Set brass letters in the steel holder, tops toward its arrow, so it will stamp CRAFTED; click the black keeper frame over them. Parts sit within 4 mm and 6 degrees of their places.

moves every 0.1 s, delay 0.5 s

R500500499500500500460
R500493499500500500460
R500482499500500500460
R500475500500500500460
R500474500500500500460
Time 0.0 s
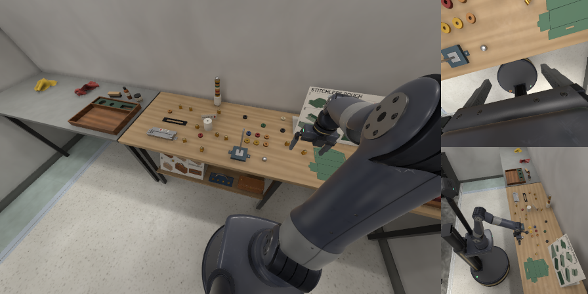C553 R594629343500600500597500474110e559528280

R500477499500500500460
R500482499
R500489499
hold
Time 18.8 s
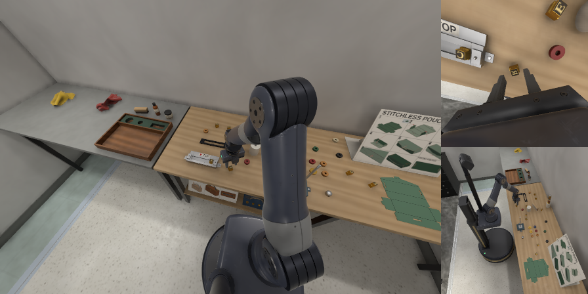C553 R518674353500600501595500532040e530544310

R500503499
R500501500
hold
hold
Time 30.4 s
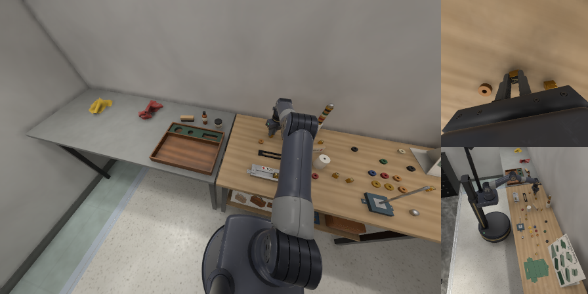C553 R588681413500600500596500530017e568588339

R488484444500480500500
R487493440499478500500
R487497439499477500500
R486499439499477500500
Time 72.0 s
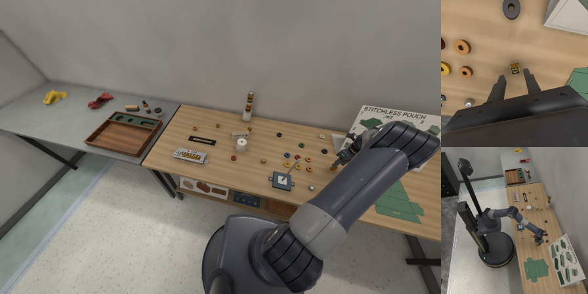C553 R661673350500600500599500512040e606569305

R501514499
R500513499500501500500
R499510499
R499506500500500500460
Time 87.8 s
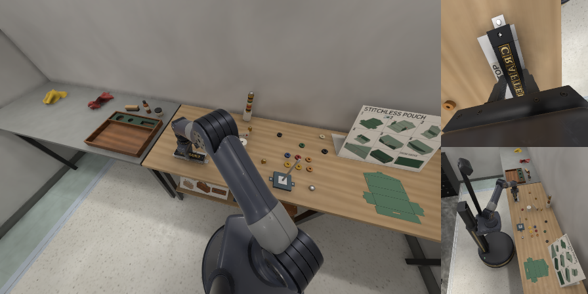C553 R459678373500600500473500404037e499569318

R501514500
hold
hold
R501509499
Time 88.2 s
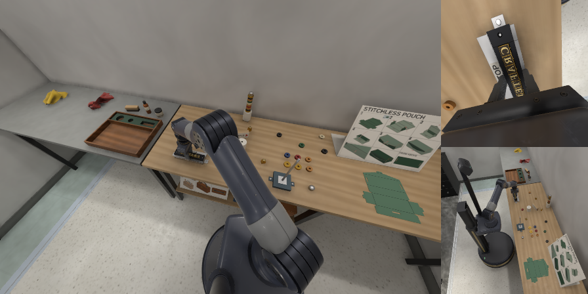C553 R458678374500600500473500404037e499570319

R501504499
R501501499
R501498499
hold
R501497499
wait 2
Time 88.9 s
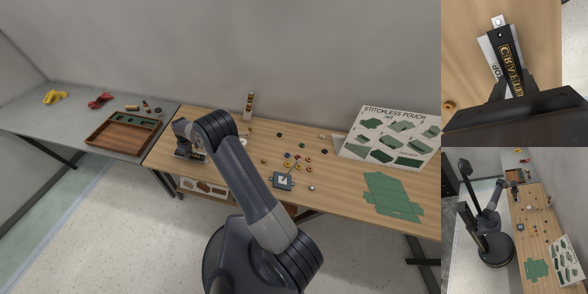C553 R459678373500600500473500404037e499569318

R501498499500500500519
R501497499500500500523
R500485499
R500471499
R501462499
R501460498
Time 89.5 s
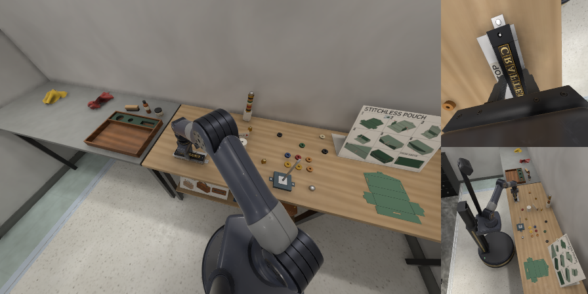C553 R459678373500600500473500404037e499569317

R502464497
R503470496
R506483493
R507493491
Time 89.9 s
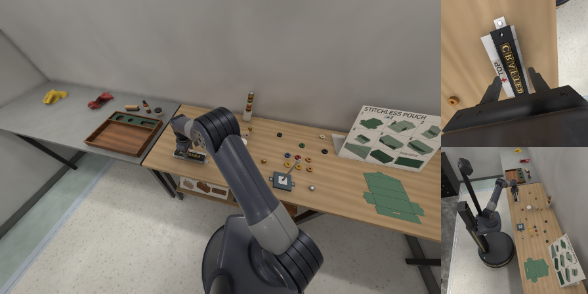C553 R459669373500600500473500404060e501563315

R505497494
hold
R501499499
hold
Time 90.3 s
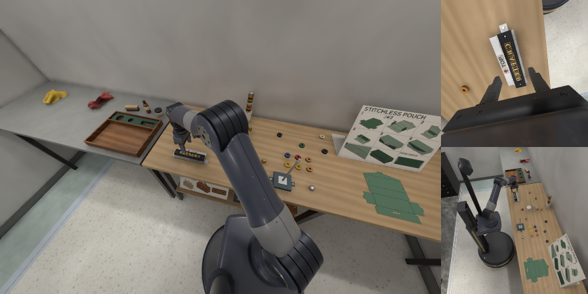C553 R460655372500600500473500404060e504557311

hold
hold
hold
hold
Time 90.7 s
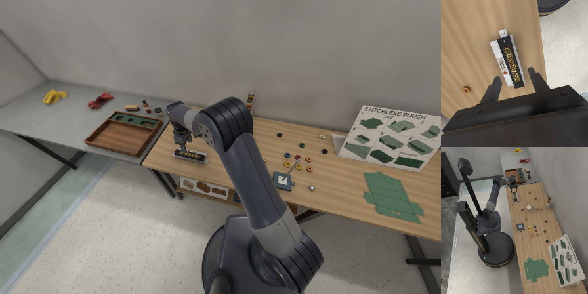C553 R461654370500600500473500404060e505555310

hold
hold
hold
hold
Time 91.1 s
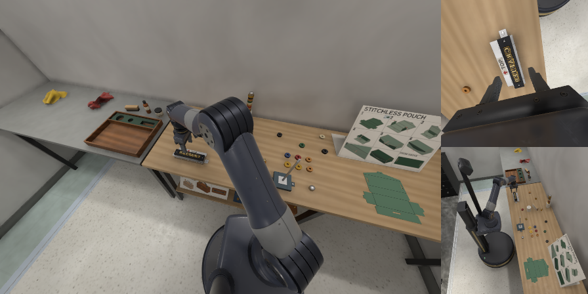C553 R461654370500600500473500404060e505555310

hold
hold
hold
hold
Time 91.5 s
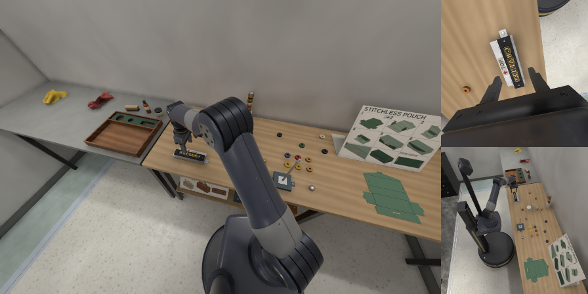C553 R461654370500600500473500404060e505555310

done
